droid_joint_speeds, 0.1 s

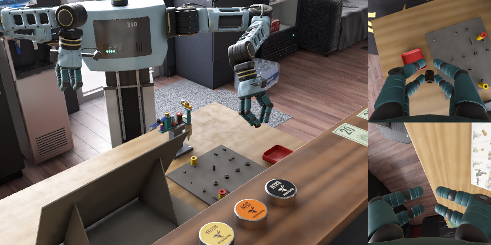R joints 117 41 -96 108 -75 104 -130, 429 -172 1120, 5 -20 -98, 96 26 0, 18, tips 19 -17 109, 19 17 109, -19 17 109, -19 -17 109. L joints 104 93 -110 126 -119 69 -36, 454 408 973, 45 17 -88, 28 -96 -4, 12, tips 19 14 131, 19 -14 131, -19 -15 131, -19 15 132. Torso joints 712. Base. Camera 1593 21 1639, -86 11 -49, 14 99 -3

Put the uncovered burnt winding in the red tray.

[0.00, 0.00, 0.00, 0.00, 0.00, 0.00, 0.00, 0.84, 0.000, 0.000, 0.000, 0.000, 0.000, 0.000, 0.000, 0.000, 0.000, 0.000, 0.000, 0.000, -0.30, -0.20, -0.14, -0.66, -0.24, -0.45, 0.46, 0.89, 0.000, 0.000, 0.000, 0.000, 0.000, 0.000, 0.000, 0.000, 0.000, 0.000, 0.000, -0.009, 0.000, 0.000, 0.000, 0.00]
